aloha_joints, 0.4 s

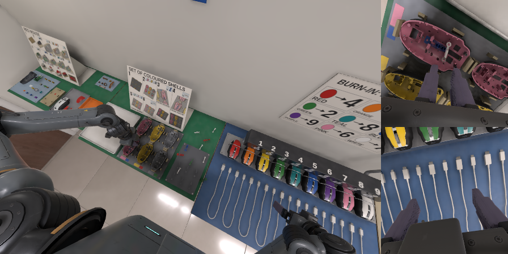R joints -16 -8 28 138 38 -106 -64, 295 -403 147, 34 0 -94, 0 -100 0, 94. L joints 76 84 -113 120 -57 -19 48, 284 419 62, 0 0 -100, 95 30 0, 24. Torso joints 504. Base. Head 25 66. Camera 214 25 794, 37 17 -91, 42 -91 0
[1.330, 1.461, -1.977, 2.091, -0.998, -0.331, 0.845, 0.26, -0.280, -0.144, 0.482, 2.417, 0.669, -1.855, -1.125, 1.00, 0.504, 0.000, 0.000, 0.000, 0.436, 1.150]

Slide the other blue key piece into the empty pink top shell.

[1.382, 1.164, -1.974, 2.119, -1.099, -0.357, 1.605, 0.26, -0.280, -0.140, 0.483, 2.420, 0.668, -1.860, -1.123, 1.00, 0.503, 0.000, 0.000, 0.000, 0.434, 1.151]
